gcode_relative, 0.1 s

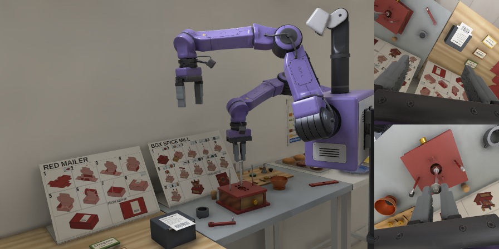R 426 91 203, -1 0 -100, 65 76 0, 18. L 467 356 466, 0 0 -100, 0 100 0, 94. Base. Camera -265 1341 568, 60 -79 -15, -80 -60 -7

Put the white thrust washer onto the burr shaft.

T1 G91 G1 X0.2 Y-0.3 Z-8.1 A1.9 B2.1 C0.0 S0.2
